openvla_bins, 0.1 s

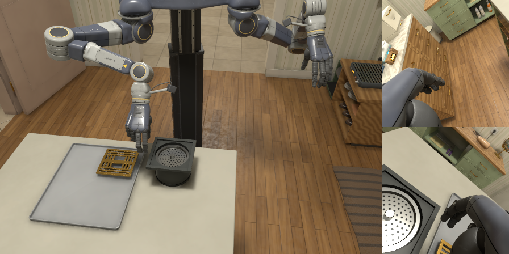R -156 53 1122, 1 78 63, -10 62 -78, 57, tips 15 10 125, 23 84 126, 6 81 126, -10 40 66, -22 39 59. L 431 -188 1182, 1 76 65, -13 -64 76, 96, tips 15 12 123, 21 -106 124, 4 -106 125, -13 -107 122, -28 -104 102. Base. Camera 904, -1 -76 -65

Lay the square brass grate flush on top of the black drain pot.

110 127 131 126 129 128 104 128 131 128 128 126 128 128 124 128 128 128 128 128 128 128 128 128 128 128 128 128 255 128 128 128 128 128 128 128 128 128 128 128 128 128 128 128 128 128 128
